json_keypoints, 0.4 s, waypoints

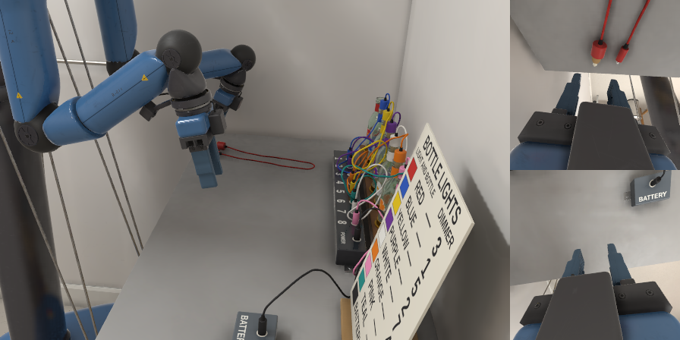R 415 -251 232, 24 0 -97, 0 -100 0, 41. L 302 393 78, -36 6 -93, -17 -99 0, 46. Base. Camera 586 -1146 675, -9 90 -43, 99 12 3
{"right": {"points": [386.6, -251.3, 348.4, 415.0, -220.8, 231.8, 414.9, -282.1, 231.8]}, "left": {"points": [345.4, 384.9, 189.4, 296.1, 359.9, 77.8, 307.3, 425.2, 77.9]}, "base": [0.0, 0.0, 0.000]}

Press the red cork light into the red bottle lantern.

{"right": {"points": [386.5, -251.3, 348.5, 415.0, -220.8, 231.9, 414.8, -282.1, 232.0]}, "left": {"points": [382.4, 379.1, 148.9, 321.5, 356.9, 42.6, 333.7, 422.0, 42.6]}, "base": [0.0, 0.1, 0.000]}
